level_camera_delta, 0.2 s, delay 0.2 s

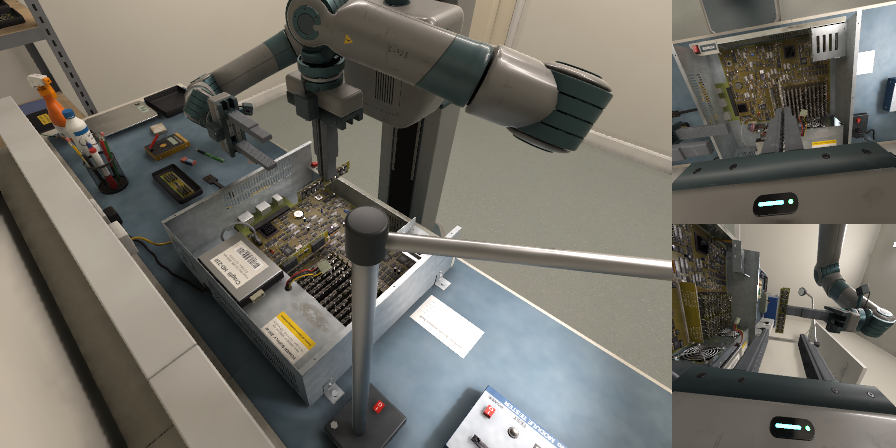R -155 425 631, 69 0 -72, 0 -100 0, 55. L -30 414 548, -1 100 0, 70 1 -72, 3. Camera 677, -2 71 70, 100 3 0

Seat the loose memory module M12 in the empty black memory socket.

R441492598500499500500 L463553497494500494497
